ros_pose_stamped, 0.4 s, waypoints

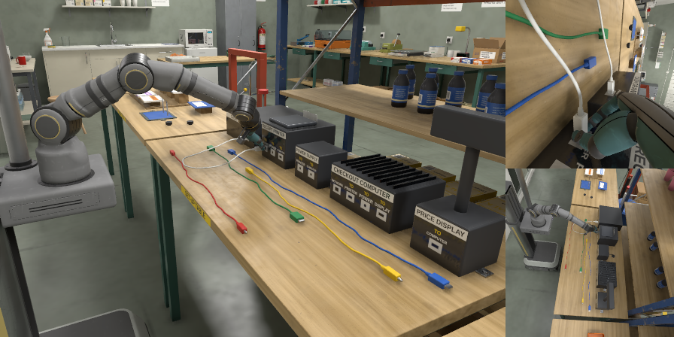R 667 -45 44, 67 -5 -74, -5 99 -11, 1, tips 21 31 103, 13 52 105, 5 38 53. Base. Camera 67 -1182 444, 41 84 -35, 90 -44 0
pose: {position: {x: 0.6668, y: -0.0446, z: 0.0439}, orientation: {x: -0.041, y: 0.932, z: -0.043, w: 0.358}}
gripper: {position: 0.0009}
thumb: {thumb_x: 0.0209, thumb_y: 0.0313, thumb_z: 0.1027}
index: {index_x: 0.0129, index_y: 0.0519, index_z: 0.1052}
middle: {middle_x: 0.0052, middle_y: 0.0378, middle_z: 0.0529}
base: {forward: 0.0000, left: 0.0000, turn_left: 0.000}

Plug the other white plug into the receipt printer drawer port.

pose: {position: {x: 0.6752, y: -0.0477, z: 0.0387}, orientation: {x: -0.051, y: 0.929, z: -0.061, w: 0.361}}
gripper: {position: 0.0000}
thumb: {thumb_x: 0.0169, thumb_y: 0.0566, thumb_z: 0.0901}
index: {index_x: 0.0192, index_y: 0.0225, index_z: 0.0902}
middle: {middle_x: 0.0051, middle_y: 0.0377, middle_z: 0.0534}
base: {forward: 0.0000, left: -0.0001, turn_left: 0.000}
